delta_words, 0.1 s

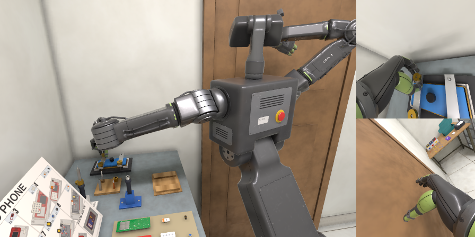R 516 -8 1128, 9 14 99, 97 20 -12, 96, tips 15 -12 123, 21 106 124, 4 106 125, -13 107 122, -28 104 102. L -403 518 995, -1 100 -1, 63 0 -78, 31, tips 15 -24 124, 24 -70 126, 6 -70 125, -10 -40 64, -21 -39 58. Base. Camera 578, -1 32 95, 100 2 0

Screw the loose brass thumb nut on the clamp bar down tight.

R right 0 tipaway 0 L left 1 ccw 21 close 5t500497500i500502500m500502500r500500501l501500501 B500500500
